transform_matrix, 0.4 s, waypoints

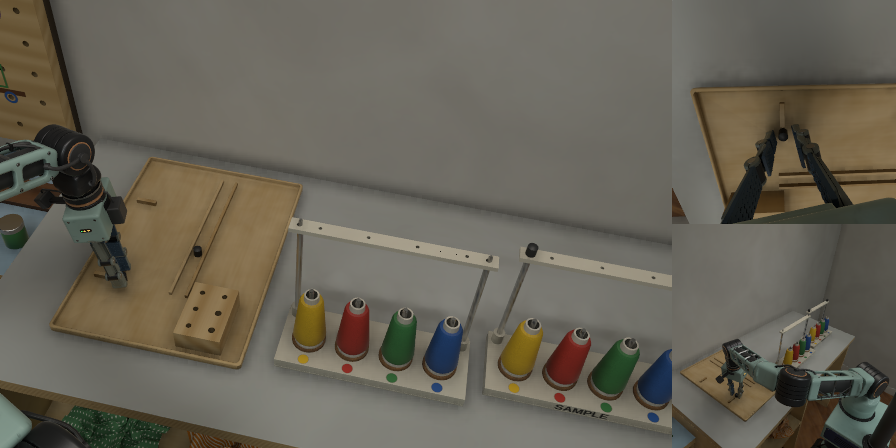R 529 181 35, 2 -14 -99, 97 25 -1, 29. Base. Camera -209 -309 1028, 69 10 -72, 20 -98 6
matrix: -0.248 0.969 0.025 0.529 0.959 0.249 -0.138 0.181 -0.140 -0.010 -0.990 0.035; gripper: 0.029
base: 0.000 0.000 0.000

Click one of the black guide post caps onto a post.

matrix: -0.248 0.968 0.025 0.529 0.959 0.249 -0.137 0.181 -0.139 -0.010 -0.990 0.035; gripper: 0.000
